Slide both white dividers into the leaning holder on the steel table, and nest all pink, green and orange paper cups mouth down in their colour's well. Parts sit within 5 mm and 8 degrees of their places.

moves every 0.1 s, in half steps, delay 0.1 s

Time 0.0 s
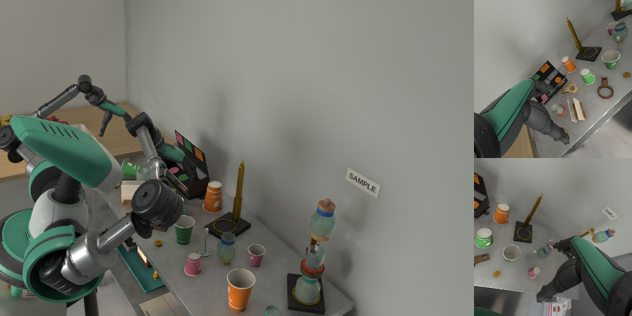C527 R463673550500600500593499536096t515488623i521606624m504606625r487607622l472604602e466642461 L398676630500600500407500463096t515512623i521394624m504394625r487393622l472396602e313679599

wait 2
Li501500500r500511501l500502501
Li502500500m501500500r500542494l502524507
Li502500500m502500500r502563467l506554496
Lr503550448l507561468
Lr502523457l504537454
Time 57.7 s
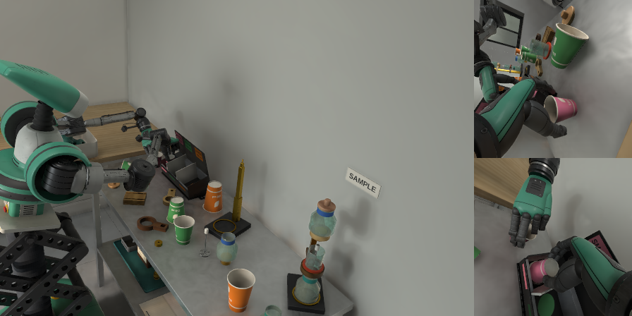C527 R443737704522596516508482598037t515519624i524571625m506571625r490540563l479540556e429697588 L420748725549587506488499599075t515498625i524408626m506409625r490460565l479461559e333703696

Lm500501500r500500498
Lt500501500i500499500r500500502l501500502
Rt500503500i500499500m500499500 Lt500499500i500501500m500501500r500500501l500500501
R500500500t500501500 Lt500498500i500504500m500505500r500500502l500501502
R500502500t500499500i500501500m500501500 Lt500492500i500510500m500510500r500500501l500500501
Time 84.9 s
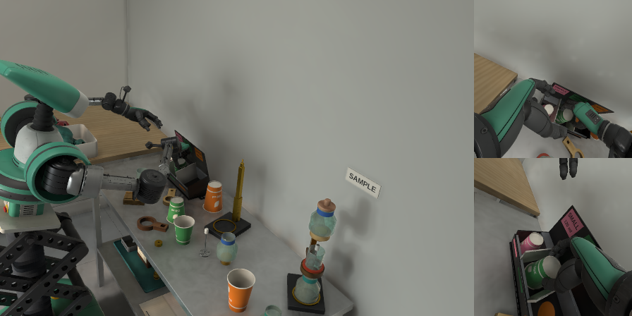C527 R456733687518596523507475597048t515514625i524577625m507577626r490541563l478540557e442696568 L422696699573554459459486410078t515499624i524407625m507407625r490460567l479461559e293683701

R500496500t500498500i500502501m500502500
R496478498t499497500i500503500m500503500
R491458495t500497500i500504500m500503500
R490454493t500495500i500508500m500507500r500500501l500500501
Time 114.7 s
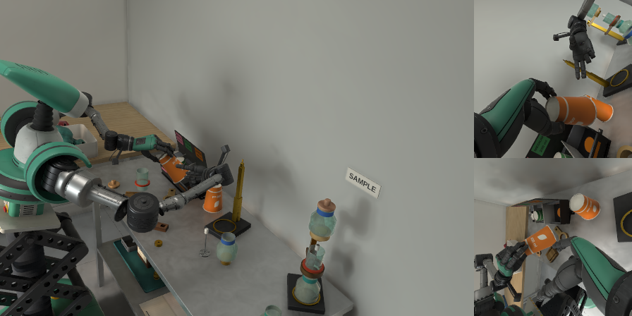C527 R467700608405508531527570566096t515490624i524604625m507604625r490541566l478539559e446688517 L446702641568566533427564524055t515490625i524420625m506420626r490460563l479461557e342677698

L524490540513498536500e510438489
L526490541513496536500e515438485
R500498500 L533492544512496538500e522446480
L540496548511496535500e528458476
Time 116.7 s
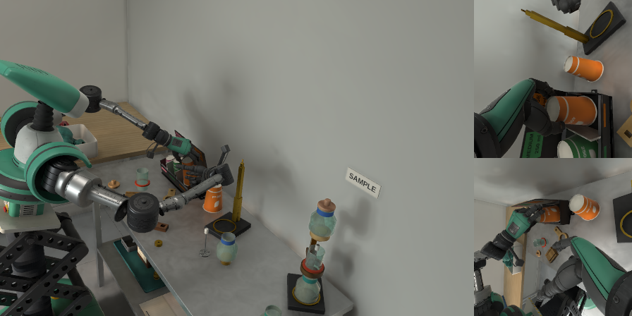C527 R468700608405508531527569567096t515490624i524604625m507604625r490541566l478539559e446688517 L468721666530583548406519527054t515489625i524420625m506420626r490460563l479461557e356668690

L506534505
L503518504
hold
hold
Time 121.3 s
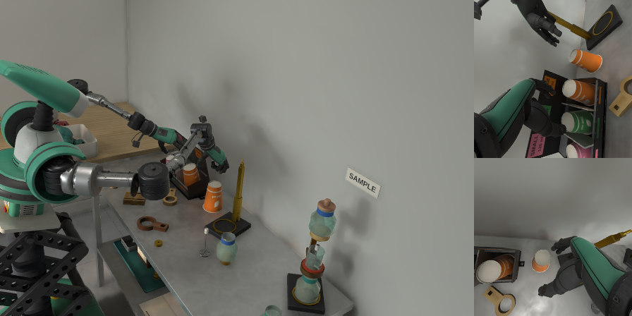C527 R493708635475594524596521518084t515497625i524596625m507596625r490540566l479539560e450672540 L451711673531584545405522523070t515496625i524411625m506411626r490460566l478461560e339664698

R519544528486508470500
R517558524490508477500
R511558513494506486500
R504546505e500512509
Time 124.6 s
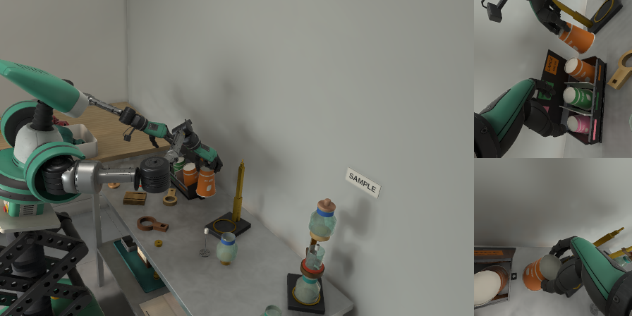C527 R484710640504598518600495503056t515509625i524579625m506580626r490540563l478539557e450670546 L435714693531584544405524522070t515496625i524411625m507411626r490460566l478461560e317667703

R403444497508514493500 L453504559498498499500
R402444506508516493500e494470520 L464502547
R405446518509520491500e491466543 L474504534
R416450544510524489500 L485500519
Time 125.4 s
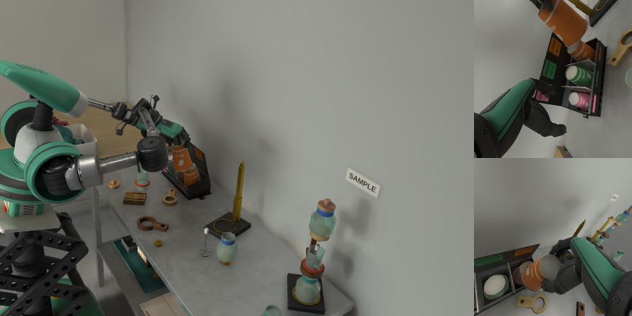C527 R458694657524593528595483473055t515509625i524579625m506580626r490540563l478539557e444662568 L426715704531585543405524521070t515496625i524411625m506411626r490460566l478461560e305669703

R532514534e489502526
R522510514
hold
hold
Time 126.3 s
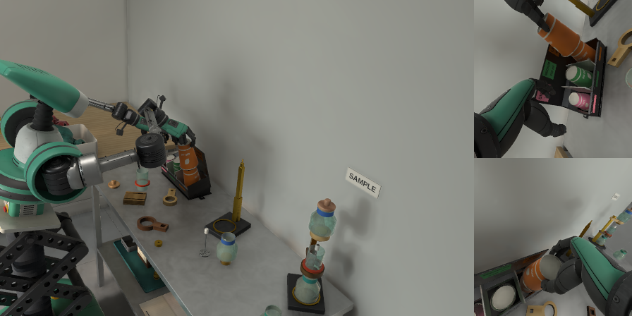C527 R463697662525593528594483472055t515510625i524579625m506580626r490540563l478539557e442663572 L426714704531585544405524521070t515496625i524411625m506411626r490460566l478461560e306669703

R513556509
R513560509
R513562509i500498500m500498499
R512560508500500500500e498524508
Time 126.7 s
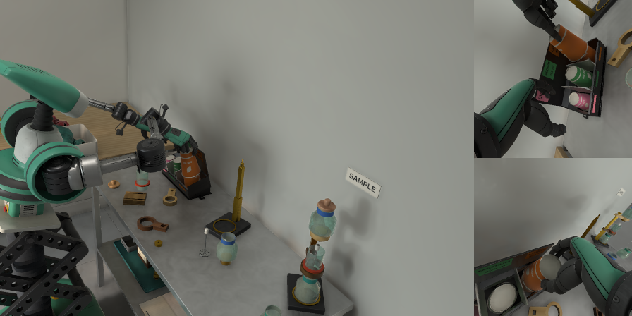C527 R466709664525593527594483472055t515510625i524579625m506579625r490540563l478539557e442670574 L426715704531585543405524521070t515496625i524411625m506411626r490460566l478461560e306669703

R512560508t500503500e497522510
R512556508e497522510
R511548506
R507534504
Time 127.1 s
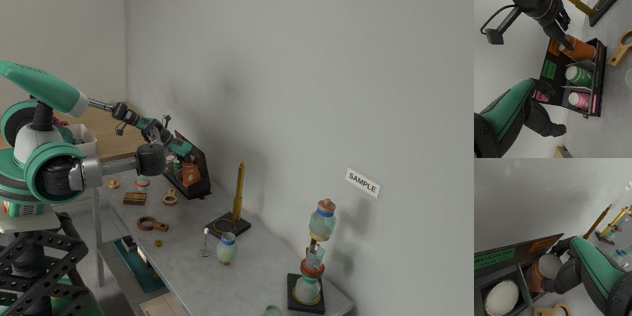C527 R468721666525593527594483472056t516509625i524580626m506579625r490540563l478539557e442674575 L426715704531585543405524521070t515496625i524411625m506411626r490460566l478461560e306669703

R504520502
hold
R500498500
hold
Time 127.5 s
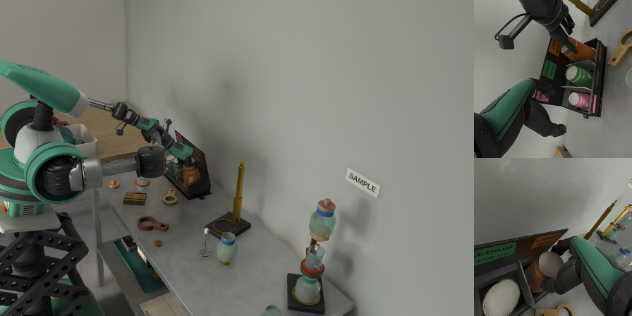C527 R469724666525593527594483472056t515509625i524580626m506579625r490540563l478539557e441676576 L426714704531585543405524521070t515496625i524411625m506411626r490460566l478461560e305669703

Rt500503500m500499500
R500502500t500501500i500499500m500499500
Rt500499500i500501500m500501500
R500502500t500499500i500502500m500502500
R498496499t500498500i500502500m500503500
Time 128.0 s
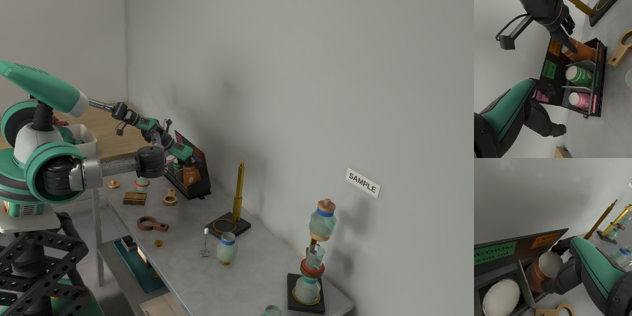C527 R469724666525593527594483472058t515508625i524581626m506580625r490540563l478539557e441676576 L426715704531585544405524521070t515496625i524411625m506411626r490460566l478461560e305669703

R491470495t500497500i500503500m500503500
R487438491t500495500i500507500m500507500
R482412482498496499500t500497500m500507500r500500502l500500502e507458483
R482402475497492496500t500499500e508446471
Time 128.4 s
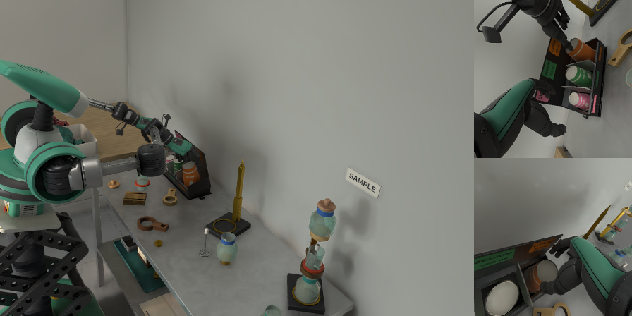C527 R467716665525593527594483472067t515504625i524586626m507585625r490540563l478539557e442673575 L426715704531585543405524521070t515496625i524411625m506411626r490460566l478461560e305669703

R487396473497484494500
R497400480495478493500r500500502l501500501
R516420508495476493500
R532442539495478493500
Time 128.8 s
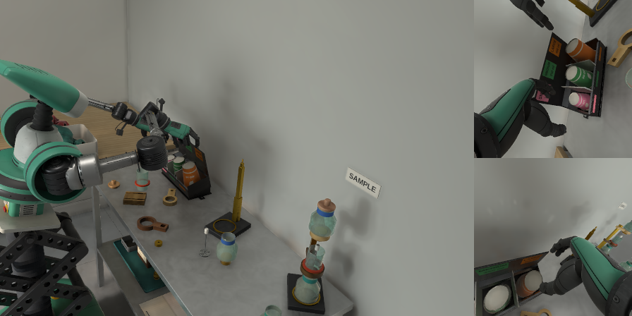C527 R465694660526593528596478485070t515504625i524589626m507589625r490540566l479539559e444663568 L426714704531585544405524521070t515496625i524411625m506411626r490460566l478461560e306669703

R533464549496484495500
R526478541499490497500
R516490522
hold
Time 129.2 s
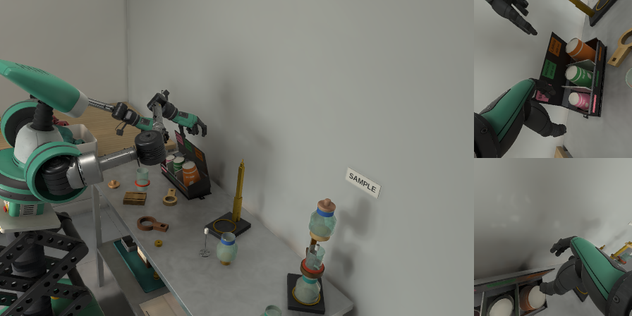C527 R472687669525593528597475495070t515504625i524589626m507589625r491540566l479539559e442660571 L426715704531585543405524521070t515496625i524411625m506411626r490460566l478461560e306669703

R500500500501500498500
hold
hold
hold
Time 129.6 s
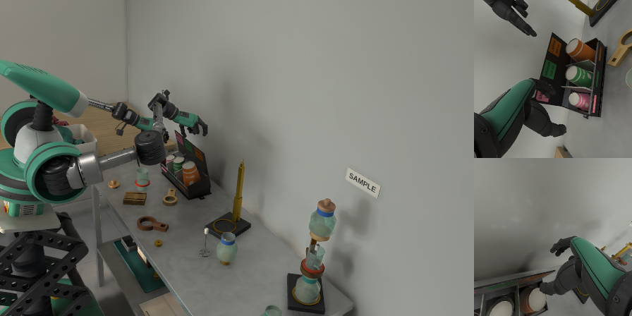C527 R472687669526592528597474495070t515504625i524589626m507589625r491540566l479539559e441660572 L426715704531585544405524521070t515496625i524411625m506411626r490460566l478461560e306669703

hold
hold
hold
hold
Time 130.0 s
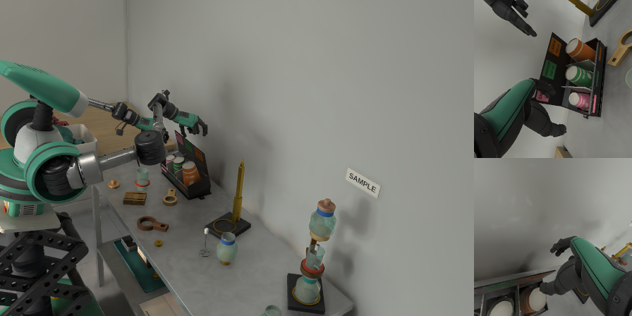C527 R472687669526592528597474495070t515504625i524589626m507589625r491540566l479539559e441660572 L426714704531585544405524521070t515496625i524411625m506411626r490460566l478461560e306669703

hold
hold
hold
hold
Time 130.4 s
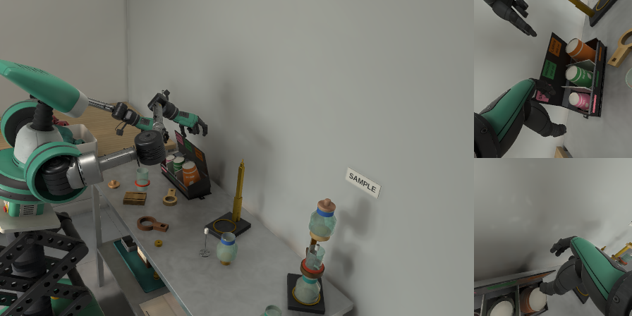C527 R472687669526592528597474495070t515504625i524589626m507589625r491540566l479539559e441660572 L426715704531585544405524521070t515496625i524411625m506411626r490460566l478461560e306669703

done
